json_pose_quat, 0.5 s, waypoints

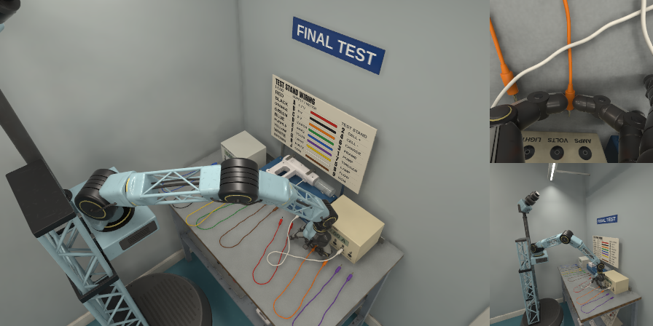R 688 -461 7, 3 7 -100, -6 100 7, 5, tips 0 -17 158, 30 105 171, 0 11 160, -30 103 173. Camera -34 -910 1326, 45 56 -69, 76 -65 -4
{"arm": {"position": [0.688, -0.461, 0.007], "rotation": [0.016, -0.031, 0.999, 0.034], "gripper": 0.005, "thumb": [0.000, -0.017, 0.158], "index": [0.030, 0.105, 0.171], "middle": [0.000, 0.011, 0.160], "ring": [-0.030, 0.103, 0.173]}}

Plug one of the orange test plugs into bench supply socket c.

{"arm": {"position": [0.687, -0.462, 0.017], "rotation": [0.019, -0.031, 0.999, 0.024], "gripper": 0.012, "thumb": [0.000, -0.021, 0.158], "index": [0.030, 0.106, 0.170], "middle": [0.000, 0.015, 0.159], "ring": [-0.030, 0.104, 0.172]}}
